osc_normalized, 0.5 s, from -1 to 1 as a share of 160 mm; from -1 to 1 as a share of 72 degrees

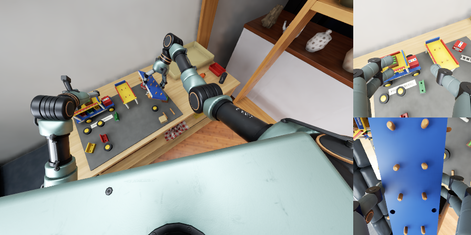R 604 24 1000, -23 57 -79, 13 -78 -61, 81, tips 0 -49 145, 12 49 147, -12 49 146. L 550 328 1076, 78 14 -61, 3 -98 -18, 59, tips 0 39 146, 12 -37 147, -12 -37 147. Base. Camera 117 -12 1512, 45 -10 -89, -21 -98 0

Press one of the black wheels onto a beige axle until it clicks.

[-0.002, 0.002, 0.001, 0.000, 0.000, 0.000, -0.06, 0.000, 0.000, 0.000, 0.000, 0.000, 0.000, 0.000, 0.000, 0.000, -0.513, 0.109, -0.673, -0.142, 0.314, 0.104, 0.04, 0.000, 0.000, 0.000, 0.000, 0.000, 0.000, 0.000, 0.000, 0.000, 0.000, 0.000, 0.000]
